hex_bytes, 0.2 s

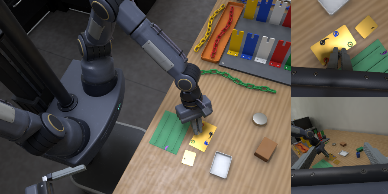R -210 567 120, 94 7 32, 31 13 -94, 110. L 74 826 385, 13 93 -34, -94 0 -35, 6. Camera 1752, -11 83 54, 99 13 0

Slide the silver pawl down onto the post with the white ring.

80080080180080080000081F7FA836800800800EEF
